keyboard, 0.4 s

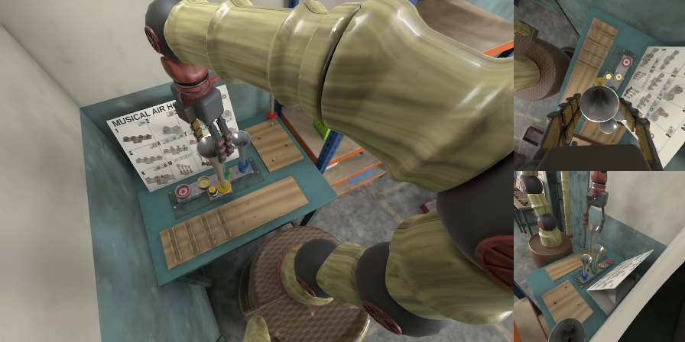R -115 440 339, 1 100 0, -80 1 60, 74. Camera 779, 0 86 51, 100 0 0

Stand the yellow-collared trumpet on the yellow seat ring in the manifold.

> a60 f3 w28 q28 x6
